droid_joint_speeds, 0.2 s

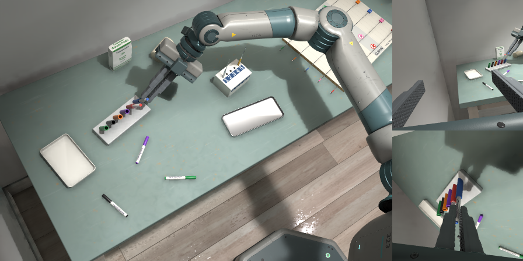R joints 96 60 -95 84 -67 52 106, 751 -355 91, 44 50 -74, -88 10 -46, 8. L joints 26 40 12 124 -96 64 -16, 616 277 227, 69 -72 -9, -72 -69 -4, 128. Torso joints 546. Camera 645 231 1133, -4 -45 -89, -97 -21 15

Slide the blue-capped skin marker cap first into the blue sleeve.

[-0.02, -0.01, 0.01, -0.04, 0.01, 0.00, -0.03, 1.00, 0.00, 0.00, 0.00, 0.00, 0.00, 0.00, 0.00, 0.00, 0.000]
